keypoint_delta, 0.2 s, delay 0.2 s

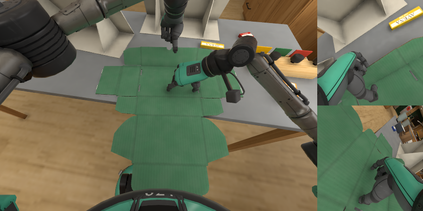R 86 377 266, 0 98 21, -100 0 3, 57, tips 15 -3 124, 15 95 125, 6 44 74, -10 41 66, -21 39 60. L 63 323 424, 0 94 -35, -2 -35 -94, 35, tips 15 -11 112, 15 -78 111, 6 -44 74, -10 -40 66, -21 -39 60. Base. Head 0 47. Camera 393, 0 89 46, 100 0 0

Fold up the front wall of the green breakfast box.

R500514503485501497516501497t505519501i501493501m500500500r500500499l500500500 L502508498500499498500498489t500500500i501508502m500500500r500500500l500500500 B500500500 E501500
